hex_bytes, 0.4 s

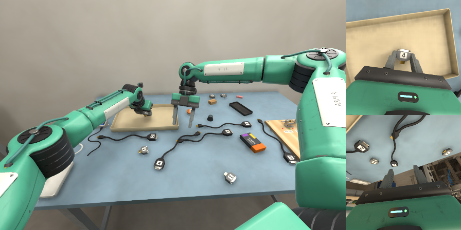R 40 390 466, -14 87 -48, 96 0 -28, 57. L -151 483 669, 15 87 48, 96 0 -29, 39. Base. Camera 533, 0 60 80, 100 0 0

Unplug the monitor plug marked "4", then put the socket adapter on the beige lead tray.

8008008008008008007BF7747EF92B7F37F47FBBC2800800800
